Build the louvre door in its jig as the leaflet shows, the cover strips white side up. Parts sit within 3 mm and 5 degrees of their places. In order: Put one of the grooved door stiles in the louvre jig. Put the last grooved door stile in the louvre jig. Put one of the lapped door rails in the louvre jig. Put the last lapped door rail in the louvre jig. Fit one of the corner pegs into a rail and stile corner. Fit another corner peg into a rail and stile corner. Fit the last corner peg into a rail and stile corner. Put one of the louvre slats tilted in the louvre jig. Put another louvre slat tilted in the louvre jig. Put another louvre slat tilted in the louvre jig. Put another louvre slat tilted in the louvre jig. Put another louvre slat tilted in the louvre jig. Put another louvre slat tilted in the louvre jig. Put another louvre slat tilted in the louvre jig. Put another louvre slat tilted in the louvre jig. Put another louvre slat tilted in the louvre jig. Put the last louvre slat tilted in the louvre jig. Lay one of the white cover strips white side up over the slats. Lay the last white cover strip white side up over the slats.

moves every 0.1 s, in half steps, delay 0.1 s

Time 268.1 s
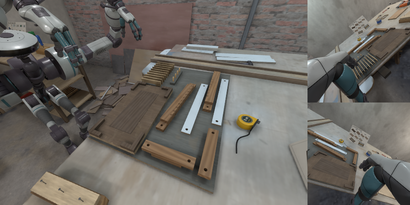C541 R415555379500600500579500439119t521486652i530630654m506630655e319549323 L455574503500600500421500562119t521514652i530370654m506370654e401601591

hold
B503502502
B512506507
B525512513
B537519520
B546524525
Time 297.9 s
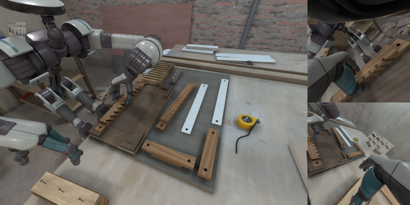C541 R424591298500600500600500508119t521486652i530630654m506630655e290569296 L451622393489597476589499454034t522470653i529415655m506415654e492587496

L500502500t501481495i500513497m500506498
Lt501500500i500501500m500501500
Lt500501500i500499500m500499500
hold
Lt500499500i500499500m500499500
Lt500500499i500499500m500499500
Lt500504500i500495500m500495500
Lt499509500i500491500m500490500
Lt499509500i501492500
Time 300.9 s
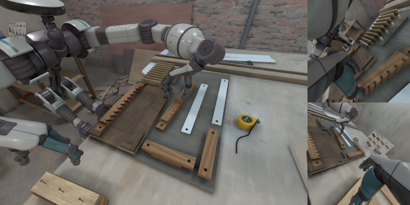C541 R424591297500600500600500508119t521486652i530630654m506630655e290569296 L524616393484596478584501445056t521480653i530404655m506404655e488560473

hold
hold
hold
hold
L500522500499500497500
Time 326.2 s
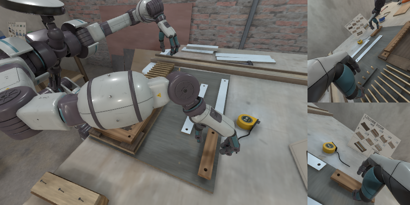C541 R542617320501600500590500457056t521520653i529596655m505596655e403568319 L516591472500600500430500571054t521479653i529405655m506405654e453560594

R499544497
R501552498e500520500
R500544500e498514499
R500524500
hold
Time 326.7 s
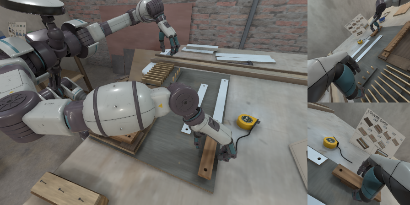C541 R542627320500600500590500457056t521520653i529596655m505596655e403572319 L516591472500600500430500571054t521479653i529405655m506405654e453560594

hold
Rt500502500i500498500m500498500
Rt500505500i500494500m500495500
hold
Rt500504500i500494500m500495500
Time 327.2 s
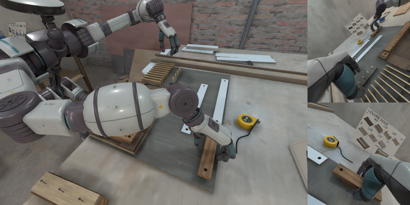C541 R542627320500600500590500457048t521523653i529591655m505592654e403572319 L516591472500600500430500571054t521479653i529405655m506405654e453560594

Rt500503500i500494500m500495500
Rt500503500i500494500m500495500
Rt500503500i500494500m500495500
Rt500504500i500499500m500495500
Rt500499500m500495500
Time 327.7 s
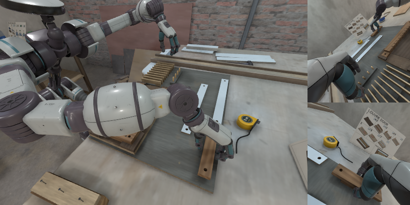C541 R542627320500600500590500457038t521527653i529585655m505585655e403572319 L516591472500600500430500571054t521479653i529405655m506405654e453560594

Rt500505499i500494498m500498499
Rt502520496i500485496m501494498
Rt503533490i500478493m501491496
Rt504537488i500476492m501489495
Ri500475492m500488495
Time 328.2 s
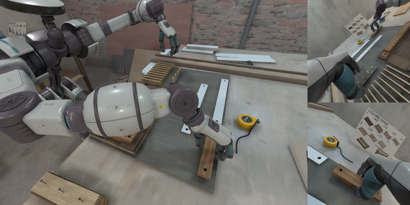C541 R542627320500600500590500457034t521529653i530583654m506584654e403572319 L516591472500600500430500571054t521479653i529405655m506405654e453560594

Rm500488496
Ri499475492
hold
R500496500
R500470500
R497440505500498500500
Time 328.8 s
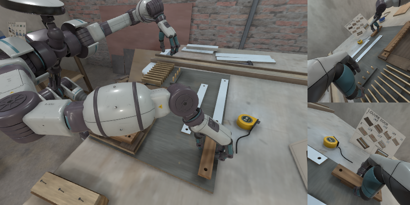C541 R542625320500600500590500457034t522529653i530583655m506584654e403572319 L516591472500600500430500571054t521479653i529405655m506405654e453560594

R487424527498488499500
R473432552498478499500e475468481
R462456571500470500500e468478476
R455480585501464503500e470494477
R453494591499460502500e471504478
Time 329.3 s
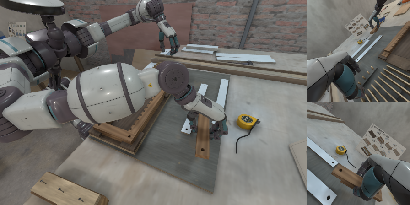C541 R535611334500600498597499478034t522529653i530583655m506584654e397566314 L516591472501600500430500571054t521479653i529405655m506405654e453560594

R453498591500460500500e475506481
R453496591502460501500e475506483
R452494593502460501500e482506488
R452494593502460501500e487506491
R452496593502462501500e492506494
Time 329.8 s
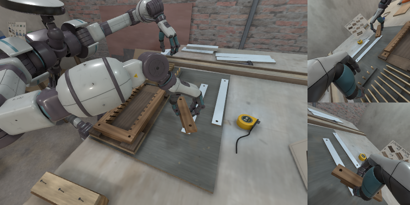C541 R521609361502600497598499518034t522529653i530583655m506584654e391567310 L516591472500600500430500571054t521479653i529405655m506405654e453560594

R453496591501462503500e497508498
R453496591501460503500e500508500
R454494594502460501500e502506501
R454494594502460501500e507506504
R452496593501460503500e513508509
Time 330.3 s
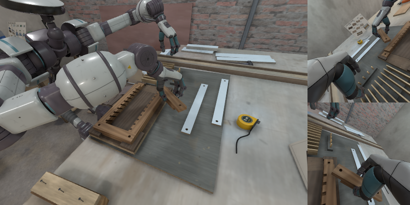C541 R509608383503600497587499549034t522529653i530583655m506584654e391568310 L516591472500600500430500571054t521479653i529405655m506405654e453560594

R453496591501460503500e517508511
R452496593502460501500e520508513
R452496593502460501500e525508517
R454494594500460500500e528506519
R454496594500462500500e532506521
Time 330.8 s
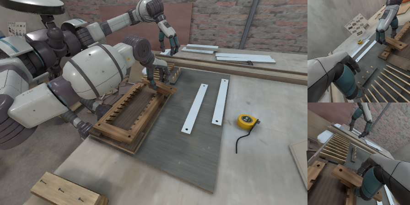C541 R496607408504600498564499577034t522529653i530583655m506584654e396570313 L516591472500600500430500571054t521479653i529405655m506405654e453560594

R453502591501462503500e535510526
R458512580501466503500e532516524
R473528554502476501500e520520516
R488542525
R497528508502496501500
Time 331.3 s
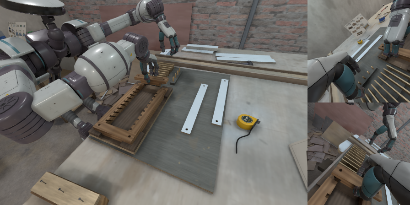C541 R487612425504600498543500590034t522529653i530583655m506584654e402574318 L516591473501600500430500571054t521479653i529405655m506405654e453560594

R499512502
R500498500500500500500
hold
hold
hold
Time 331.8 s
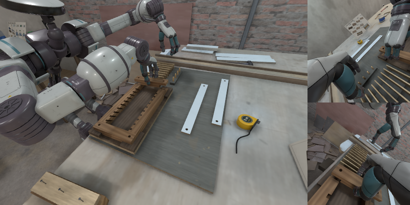C541 R487613425503600499543500590034t522529653i530583655m506584654e402575318 L516591472500600500430500571054t521479653i529405655m506405654e453560594

hold
R502512501501502503500
R504524501
R503526499
R500518500
R496510502
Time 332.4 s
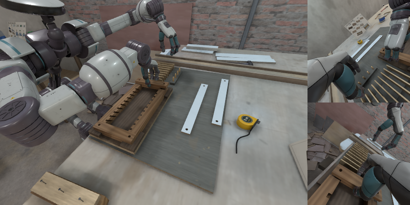C541 R488618425502600499544500590034t522529653i530583655m506584654e403578318 L516591472500600500430500571054t521479653i529405655m506405654e453560594

R495502504
R497502501502502504500
R501502498503502507500
R501504496
R501502496
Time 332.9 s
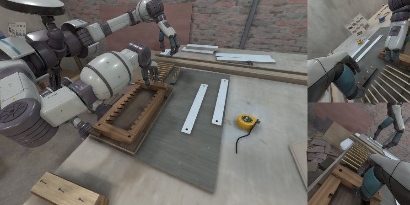C541 R487619425499600500544500590034t521529653i530583655m506584654e403579318 L516591472500600500430500571054t521479653i529405655m506405654e453560594

R499508497
R500514500
R500518500
R500516500502500501500
hold
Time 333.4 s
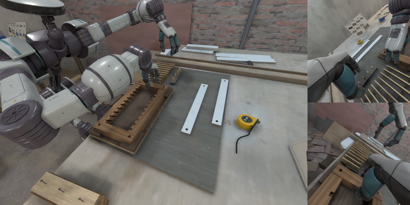C541 R487623425499600501544500590034t521529653i530583655m506584654e402581318 L516591472500600500430500571054t521479653i529405655m506405654e453560594

R500502500t505536488
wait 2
Lt500501500i500498500m500501500
Lt500508502i498490502m500511496
Lt500520502i495480502m501531475
Lt501527499i494473498m502538451
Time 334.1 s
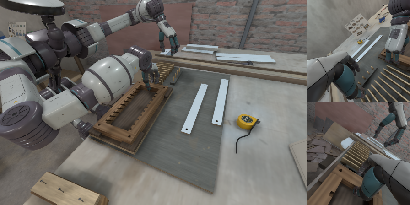C541 R487623425499600501544500590034t521529653i530583655m506584654e402581318 L516591472501600500430500571062t521489655i527393657m506421646e453560594

Lt501525497i495478496m502524453
Li497487496m501508469
Lm501501487
Lm501501493
hold
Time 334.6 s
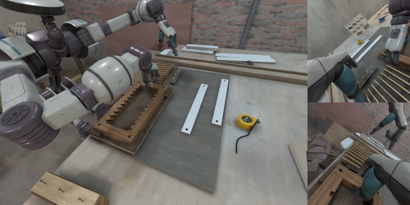C541 R487623425499600501544500590034t521529653i530583655m506584654e402581318 L516591472501600500430500571083t522514652i522376654m509445595e453560594

Rt503519496i499487497m500494498
Rt500499500i500499500m500499500
Ri500501500m500501500
hold
Rt500501500i500501500m500501500
Rt501500500i500501500m500501500
Rt500496500i500505500m500505500
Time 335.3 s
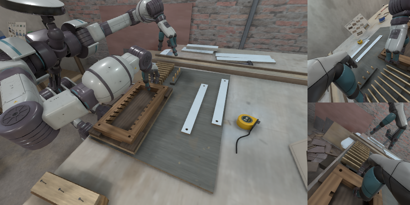C541 R487623425499600501544500590039t521526653i530585655m506586655e402581318 L516591472501600500430500571083t522514652i522376655m509446593e453560594

Rt500493500i500510500m500510500
Rm500508500
Rt500498500i500504500m500504500
hold
Rt500501500
R500484500e502484501 L501508491501496498500t500497501i499503500
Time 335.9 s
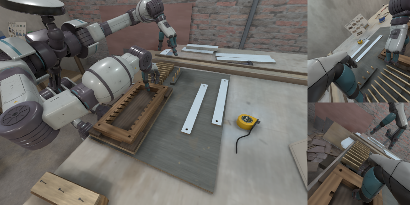C541 R487623425499600501544500590053t521521653i530594655m506595655e402581318 L516591472501600500430500571083t522514652i522376655m509446593e453560594

R500458500e505470503 L505520474506490494500t500493501i499507500
R494440484500502500500e489466488 L508536455512484489500t500491501i500508499
R480444455500510500500 L511548440514480486500t500490501i500507499e551482445
R465456426500516500500 L510554432517478482500t500490500i500507499e559476429
R456472411500520500500 L509552429518476481500t500489500i500508500
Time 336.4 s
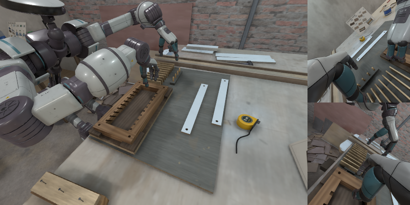C541 R485611419499600500549500587053t521521653i530594655m506595655e395573313 L519600463507599509421500562066t522503653i522387655m509446593e464556582

R451484404500522500500 L511554430517476482500t500489500i500510500
R452488403500524500500 L511554433517478482500t500490500i500510500
R454486404500524500500e401490450 L511546445516480484500t500490500i500511500
R452486406499522502500e402484459 L507534457511486488500t499490500i500511500e536490425
R451484407499522502500e404488464 L505520474507492493500t500490500i501511500
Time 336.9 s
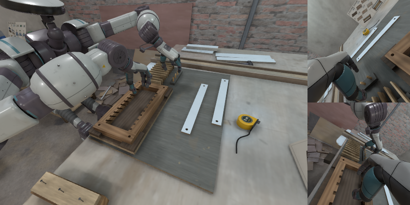C541 R472607393500600501566500575053t521521653i530594655m506595655e369571298 L522613447517595526411504545041t522486653i521403655m509446593e479554558

R451484404499522502500e403494469 Lt500491500i501511500
R451488404499522502500e402496473 L500504500501498498500t500490500i501511500
R452484406500522500500e399492478 Lt500490500i501507500
R452484406500522500500e400492484 Lt500490500i501505500
R452486403499522502500 Li500501500
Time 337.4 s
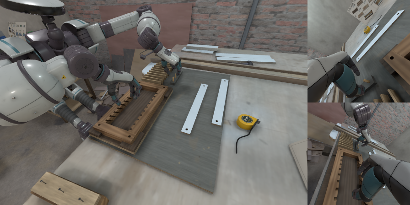C541 R459603367500600501580499560053t521521653i530594655m506595655e341570292 L522615445519594529410505542018t522471654i523419655m509446593e481553555

R451486404499522502500 Lt500493498i501510498m500500499
R452486406499522502500 L500502500t500499500i500501500m499500500
R452486406498522499500 Lt500498500i500500501
R454486404498524499500e417490505 Lt500493499i500505499m500500499
R451486404499524502500 Lt502480494i503520493m500500496
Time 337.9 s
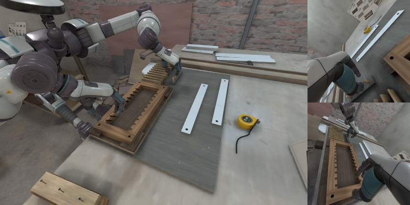C541 R446599341501600500591499542053t521521653i530594655m506595655e316569291 L522615445519594529410505543010t522464653i524422655m508446593e481553555

R451484404499522502500 Lt499500500i500498500m500500501
R452486406499522502500 Lt499506502m500500502
R454486404500522500500
R452486406500522500500
R453486408497522501500
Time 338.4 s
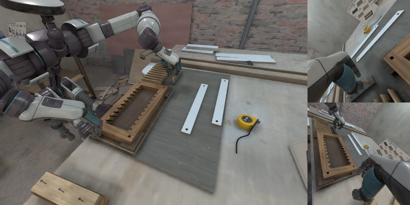C541 R433595315501600501598499522053t521521653i530594655m506595655e297569294 L522615445519594529410505543007t521461653i524422654m508446593e481553555

R460488423497520501500
R471490442500514500500
R482494462499508502500
R494498484499504502500
R499500497
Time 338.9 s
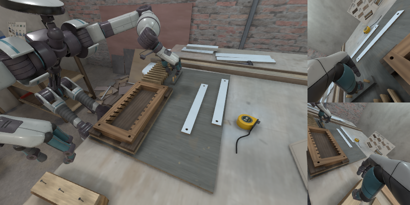C541 R425592299500600500600500508053t521521653i530594655m506595655e290569296 L522614445519594529410505543008t521462653i524422655m508446593e481553555

hold
hold
L500518500
L500536500500502500500
L500540500
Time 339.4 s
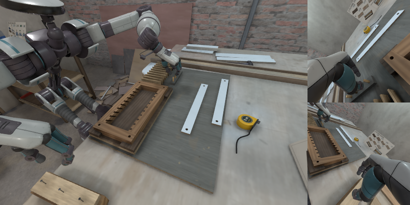C541 R424592299500600500600500508053t521521653i530594655m506595655e290569296 L522617445519594529410505543008t521462653i524422655m508446593e481555555

L503530499
L500518500e501502498
hold
hold
Lt500497500
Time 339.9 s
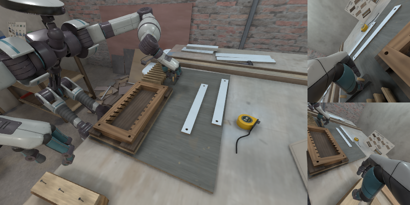C541 R425592299500600500600500508053t521521653i530594655m506595655e290569296 L522622445519594529410505543008t521462653i524422655m508446593e481556555

Lt500494500i500504500
hold
Lt500495500i500504500
Lt500495500i500504500
Li500504500
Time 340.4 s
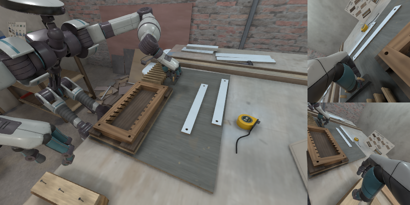C541 R425592299500600500600500508053t521521653i530594655m506595655e290569296 L522622445519594528410505543000t521456653i524426655m508446593e481556555

Lt500500499i500501500
Lt501495498i501505498m500500499
Lt501489496i501510496m500501496
Lt501486496i502512496
Lm500500496
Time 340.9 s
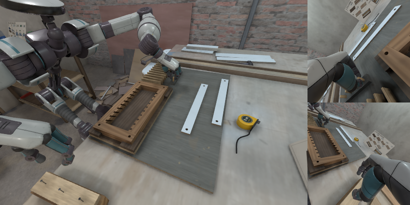C541 R425592299500600500600500508053t521521653i530594655m506595655e290569296 L522622445519594528410505543000t521453653i524429654m508446590e481556555

Lt502487496m500500496
Lt502488496i502512496m500500496
Lm500500496
hold
L500496500m500500496
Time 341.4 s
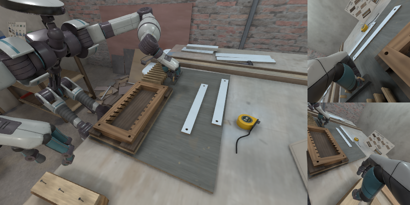C541 R425592299500600500600500508053t521521653i530594655m506595655e290569296 L522622445519594528410505543000t521453653i524428654m509446584e481556555

L500478500
L500456500m500500497
L498436499m500499497e494472501
L497430491e497466493
L482442459e511466459
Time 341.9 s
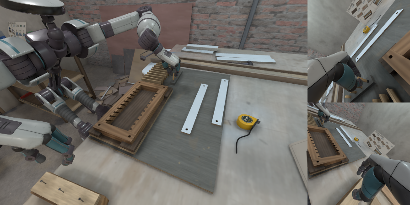C541 R425592299500600500600500508053t521521653i530594655m506595655e290569296 L522610444520594528410506543000t521453653i524428654m509445579e480551555

L466462424e524468425
L458482405e530474402
L455492398e528480396
Re497496501 L455498398e524484393
L454496400e520486388
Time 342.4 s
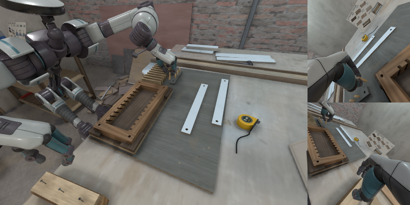C541 R425593299500600500600500508053t521521653i530594655m506595655e290569296 L513605423519594529410505543000t521453653i524428654m509445579e487545531

L454498400e514486386
L454500400e508488387
L455498398e503490391
L453496398e499494391
L454498400e492494389
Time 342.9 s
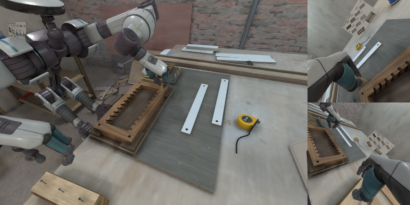C541 R425592299500600500600500508053t521521653i530594655m506595655e290569296 L501604395519594529410505543000t521453653i524428654m509445579e489542500

L454498400e487494390
L454498400e483500392
L454498400e477500393
L454498400e472500395
L454498400e466500396
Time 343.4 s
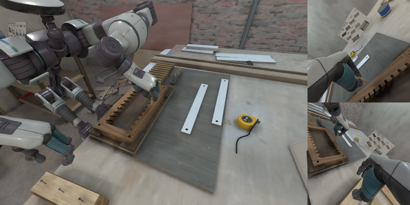C541 R425592299500600500600500508053t521521653i530594655m506595655e290569296 L489603368519594529410505543000t521453653i524428654m509445579e484541471

L454498400e462504398
L454496400e457502402
L455498402e454504404
L457502409498500499500e454510411
R500500500 L470514434
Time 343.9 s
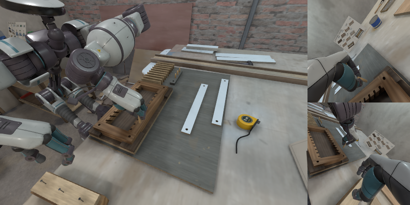C541 R425592299500600500600500508053t521521653i530594655m506595655e290568296 L476603341519594529410505543000t521453653i524428654m509445579e472542444

L484526463e486532467
L497520486e499526487
Le503512499
hold
hold
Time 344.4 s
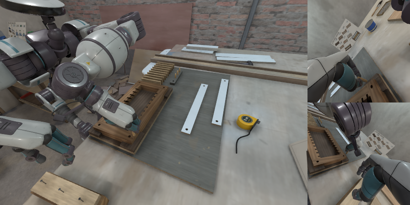C541 R425592299500600500600500508053t521521653i530594655m506595655e290569296 L474606333519594529410505543000t521453653i524428654m509445579e470547440

hold
hold
hold
hold
hold
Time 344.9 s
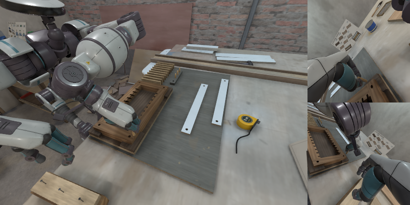C541 R425592299500600500600500508053t521521653i530594655m506595655e290569296 L473606333519594529410506543000t521453653i524428654m509445579e470547440

L479504506498500496500
L464508510497500493500
L468512508497500493500
L483512503
L494514501
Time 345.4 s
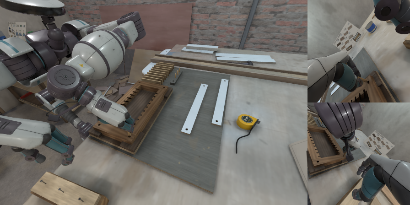C541 R424592299500600500600500508053t521521653i530594655m506595655e290569296 L467608335523594527410510543000t521453653i524428654m509445579e470548439

L500514500
L500518500
L499522502t503489497m500499500e506528499
L500528500e507542497
L500530500e505540496
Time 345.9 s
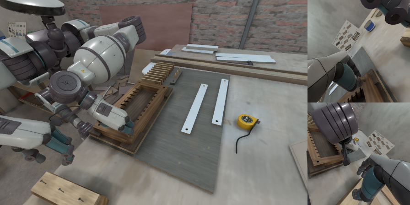C541 R424592299500600500600500508053t521521653i530594655m506595655e290569296 L467614335523594527410510543000t522453653i524428654m509444579e471554439

L500520500
hold
Lt501488496
hold
hold
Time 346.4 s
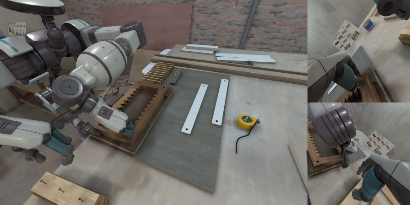C541 R424592299500600500600500508053t521521653i530594655m506595655e290569296 L467616335523594527410510543000t521452653i524428654m509444579e471556439

Lt501494498i501506498
Lt501500500i500501500
Lt500501500i500499500
hold
Lt501502500
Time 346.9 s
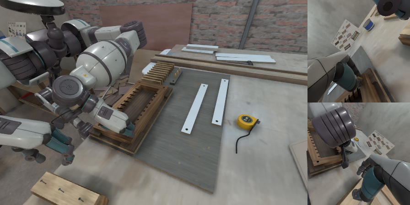C541 R424592299500600500600500508053t521521653i530594655m506595655e290569296 L467616335523594527410510543000t520453653i524426655m509444579e471556439

Li500499499
Lt501507500i499495499m500500501
Lt501510501i499494500m500499504
Lt501512501m500502508
Lt502511502i500499501m500502510
L498490499t502509501i500502500m500501507
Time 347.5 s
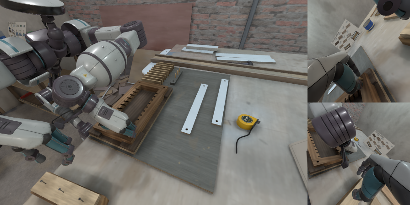C541 R425592299500600500600500508053t521521653i530594655m506595655e290569296 L467616335523594527410510543007t520460652i523420655m509445585e471556439

L493462496t502508501i500502500m500499504
L504454515t501502500m500500503
L525470556t499496500e531480554
L546492589t499495500m500500502e546486582
L553502601e550496594
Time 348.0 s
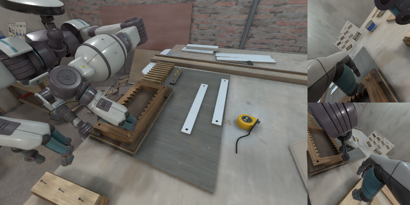C541 R424592299500600500600500508053t521521653i530594655m506595655e290569296 L470609342524593527410510543011t522465653i523422655m509446592e477552449

L551506599t500498500e547498599
L551506597503500502500e541498600
L551504597e536498601
L550506598502498504500e532502603
L550506598e526504602
